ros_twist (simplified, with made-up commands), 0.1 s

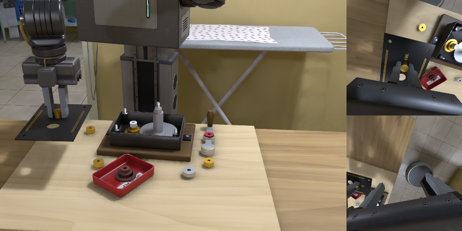R 457 -193 1137, 1 1 -100, -73 -68 -1, 110. L 627 18 1004, 0 0 -100, -20 98 0, 19. Base. Camera 1326 458 1390, -87 -22 -45, -25 97 1

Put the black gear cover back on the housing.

right_twist: {linear: {x: 0.000, y: 0.000, z: 0.000}, angular: {x: 0.00, y: 0.00, z: 0.00}}
right_gripper: {position: 0.110}
left_twist: {linear: {x: -0.109, y: 0.155, z: 0.104}, angular: {x: 0.02, y: -0.01, z: 1.29}}
left_gripper: {position: 0.000}
cmd_vel: {linear: {x: 0.000, y: 0.000}, angular: {z: 0.00}}
